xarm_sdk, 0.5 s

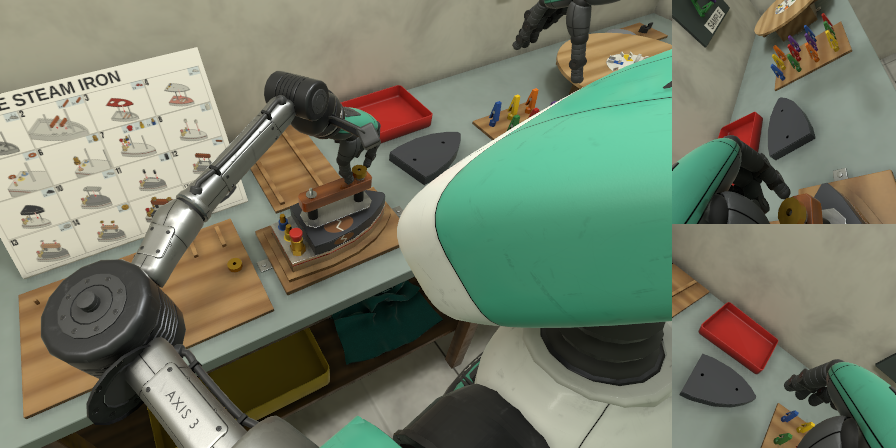R 381 -415 303, 0 0 -100, 98 -20 0, 96, tips 15 -12 123, 21 106 124, 4 106 125, -13 107 122, -28 104 102. L 501 -139 153, 2 -4 -100, -18 98 -4, 19, tips 15 -23 125, 15 -71 125, 7 -44 74, -10 -40 66, -21 -39 59. Base. Camera 73 240 655, 53 -40 -75, -63 -78 -2
right.set_servo_cartesian([381.3, -415.5, 303.3, 179.9, 0.1, 78.2])
right.set_gripper_position(850)
right.move_thumb(14.9, -12.0, 123.1)
right.move_index(21.1, 105.7, 124.2)
right.move_middle(3.9, 106.3, 125.3)
right.move_ring(-12.5, 106.7, 121.6)
right.move_little(-28.1, 104.4, 102.2)
left.set_servo_cartesian([501.2, -138.8, 152.9, -177.5, 0.8, -169.5])
left.set_gripper_position(171)
left.move_thumb(15.4, -22.8, 124.5)
left.move_index(15.4, -70.5, 125.4)
left.move_middle(6.6, -43.7, 74.0)
left.move_ring(-10.2, -40.1, 66.1)
left.move_little(-21.1, -39.3, 59.2)
base.move(0.0, 0.0, 0.0)

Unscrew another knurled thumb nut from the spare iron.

right.set_servo_cartesian([381.4, -415.8, 303.0, 180.0, 0.1, 78.2])
left.set_servo_cartesian([500.4, -141.3, 152.3, -176.7, 0.2, -215.6])
left.set_gripper_position(75)
left.move_thumb(15.5, -31.1, 124.5)
left.move_index(15.4, -62.3, 125.6)
left.move_middle(6.5, -44.0, 74.2)
left.move_ring(-10.2, -40.0, 66.1)
left.move_little(-21.5, -39.3, 58.5)
base.move(0.0, 0.1, 0.0)
